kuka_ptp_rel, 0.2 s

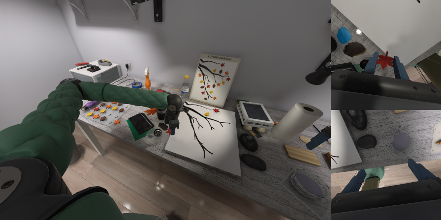R joints 125 83 -117 133 98 -93 49, 523 -424 1040, 0 0 -100, 0 -100 0, 110. L joints 78 50 -92 129 77 -86 21, 570 152 846, 0 0 -100, -85 -53 0, 39. Torso joints 630. Base. Head 21 41. Camera 139 28 1398, 70 27 -66, 35 -93 0

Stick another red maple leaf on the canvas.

L: PTP_REL {A1 -0.91, A2 -3.74, A3 0.70, A4 -1.26, A5 -0.44, A6 -0.98, A7 10.50}
L: GRIP(0.1)
